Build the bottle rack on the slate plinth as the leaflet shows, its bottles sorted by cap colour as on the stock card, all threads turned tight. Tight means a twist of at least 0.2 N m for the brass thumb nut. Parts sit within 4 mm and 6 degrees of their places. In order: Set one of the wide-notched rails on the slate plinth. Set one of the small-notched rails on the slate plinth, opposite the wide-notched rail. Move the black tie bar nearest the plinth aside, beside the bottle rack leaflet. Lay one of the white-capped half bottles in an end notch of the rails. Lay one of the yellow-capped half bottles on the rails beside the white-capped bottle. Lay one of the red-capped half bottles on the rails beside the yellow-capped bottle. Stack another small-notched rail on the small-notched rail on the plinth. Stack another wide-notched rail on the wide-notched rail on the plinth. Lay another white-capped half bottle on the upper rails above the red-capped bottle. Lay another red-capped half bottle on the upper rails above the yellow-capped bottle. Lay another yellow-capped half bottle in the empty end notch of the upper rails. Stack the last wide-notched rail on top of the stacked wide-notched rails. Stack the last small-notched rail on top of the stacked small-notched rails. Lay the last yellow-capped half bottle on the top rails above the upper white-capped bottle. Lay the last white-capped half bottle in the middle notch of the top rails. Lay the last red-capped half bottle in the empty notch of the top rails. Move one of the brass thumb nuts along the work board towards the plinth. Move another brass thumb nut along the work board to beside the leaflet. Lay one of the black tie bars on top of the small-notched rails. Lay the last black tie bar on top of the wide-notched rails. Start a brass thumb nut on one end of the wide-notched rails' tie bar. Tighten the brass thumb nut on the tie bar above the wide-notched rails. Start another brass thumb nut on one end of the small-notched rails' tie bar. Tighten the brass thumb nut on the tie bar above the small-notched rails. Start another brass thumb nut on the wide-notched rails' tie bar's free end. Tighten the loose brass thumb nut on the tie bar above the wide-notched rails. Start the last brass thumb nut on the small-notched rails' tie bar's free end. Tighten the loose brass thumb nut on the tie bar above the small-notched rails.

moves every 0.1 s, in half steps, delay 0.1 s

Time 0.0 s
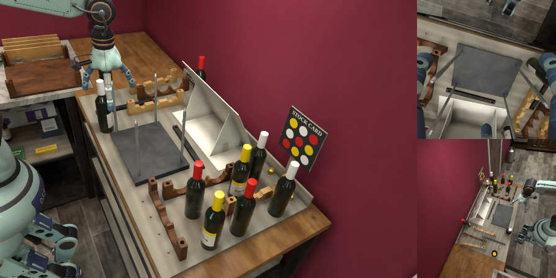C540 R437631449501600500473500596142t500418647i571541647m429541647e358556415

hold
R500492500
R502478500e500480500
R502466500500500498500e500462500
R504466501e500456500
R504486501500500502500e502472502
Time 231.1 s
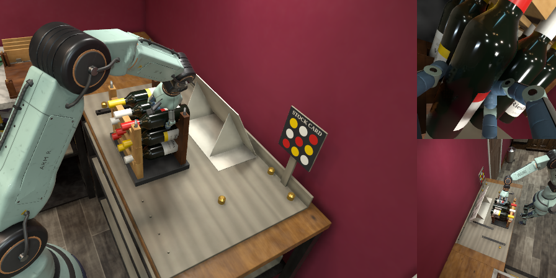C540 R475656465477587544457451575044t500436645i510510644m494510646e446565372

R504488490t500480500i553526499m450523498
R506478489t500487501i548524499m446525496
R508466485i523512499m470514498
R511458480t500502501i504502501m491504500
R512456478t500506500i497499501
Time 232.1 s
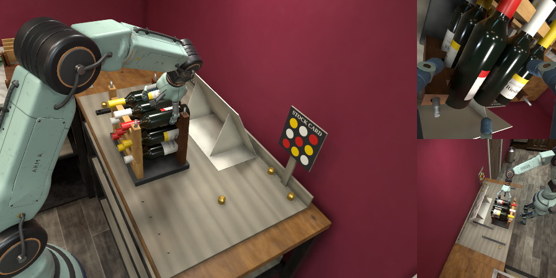C540 R479643459477587543457451576116t500434647i557533646m443533646e444561365

R505498497t500503500i494496501m506497501
R525490482503500496500t500510500i489493501m511494501
R550480463506500491500t500510500i489494500m511494500
R575482451508500487500t500508500i490494500m510495500
R589492447507500483500t500505500i490494500m510494500
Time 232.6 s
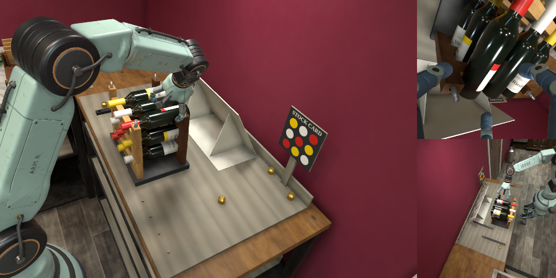C540 R489640452481586547454450574090t500445647i545526647m455526647e445560361

R597510450505498481500t500505500i490494500m510494500
R598524455501496480500t500507500i490494500m510494500
R596538458499496480500t500508500i495498500m505497500
R593548460497496479500t500511500i495497500m505497500
R593554462497496481500t500512500
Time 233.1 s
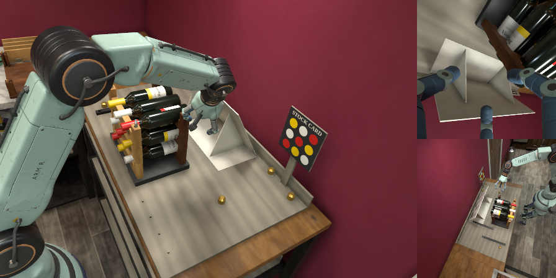C540 R515648440495588548443458571065t500456647i533519647m466520647e453563359

R590556466497496481500t500508499i488493497m513493497
R590560468495496479500t500504500i499500500m501499500
R591562472495496479500
R591562474495496479500
R591562476497496479500i502501500
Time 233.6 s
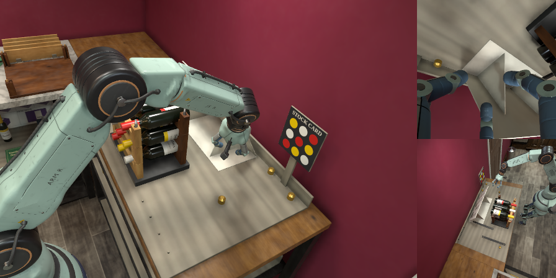C540 R541664431509589545433472569055t500464647i530518647m470517647e467573362

R591562478497498479500
R590564480495498479500
R590564482495498479500
R590564482497500479500
R592564480497500479500
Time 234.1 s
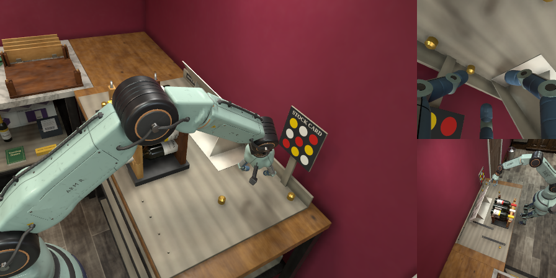C540 R565681426523588542428487568056t500464647i531518646m469518647e481588364

R590564480495500479500
R588564481497502481500
R581562484499504484500
R564554492498504488500
R542544503
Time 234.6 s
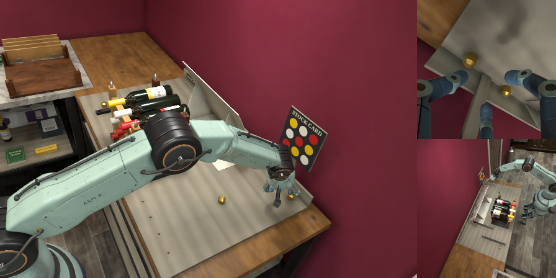C540 R588697421536585539427499569056t500464647i531518646m469518647e493607365

R519526507501502496500
R505510505
hold
hold
Rt500489500i491494500m508496500
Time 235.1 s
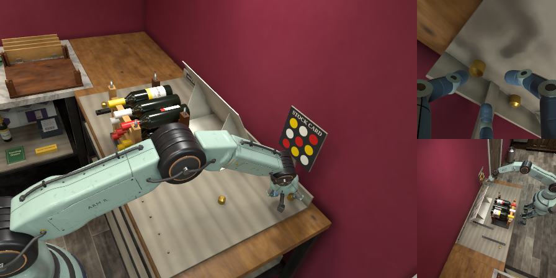C540 R590701422538584539428500569056t500464647i531518646m469518647e494612365

Ri492495503m509495503
Ri491495502m509495502
Ri490494501m511494500
Ri487493498m514492497
Ri489494498
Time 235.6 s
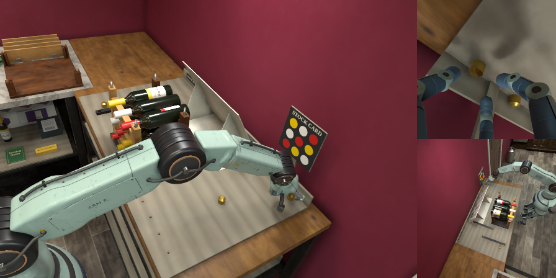C540 R590701422538584539428500569040t500453647i517510648m484509648e494612365

hold
hold
hold
R505510505
R512522512
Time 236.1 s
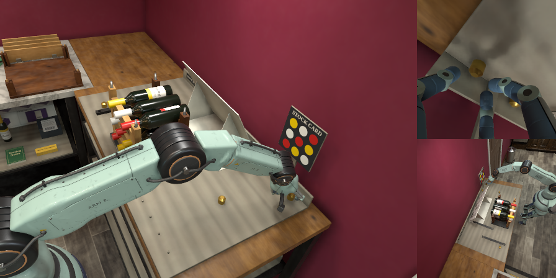C540 R591701422538584539428500569031t500453647i510506647m490506646e494613366

R516528517
R514526516500502498500
R512526514
R510524512
R509520507500500500500
